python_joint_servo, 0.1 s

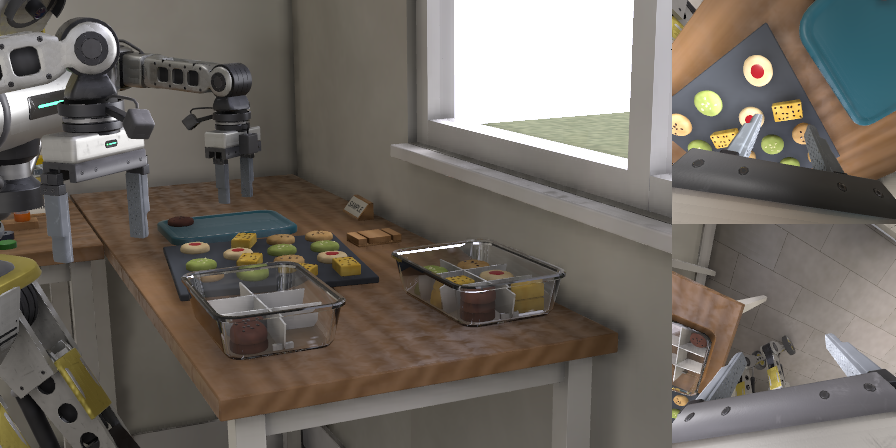R joints 134 77 -119 114 -76 98 -127, 360 -355 1000, 1 0 -100, -28 -96 0, 110. L joints 83 110 -86 132 90 -86 5, 241 417 893, 0 -1 -100, 30 96 -1, 60. Torso joints 354. Base. Camera 884 -1376 1268, -24 94 -22, 97 24 -3
right.servo_j([2.339, 1.336, -2.080, 1.995, -1.323, 1.718, -2.221])
right.gripper.move(0.110)
left.servo_j([1.451, 1.922, -1.503, 2.308, 1.579, -1.504, 0.086])
left.gripper.move(0.060)
torso.move(0.354)
base.move(0.000, 0.000, 0.000)

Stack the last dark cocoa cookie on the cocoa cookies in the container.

right.servo_j([2.340, 1.336, -2.079, 1.995, -1.322, 1.721, -2.221])
left.servo_j([1.431, 2.107, -1.510, 2.282, 1.592, -1.479, -0.124])
torso.move(0.353)
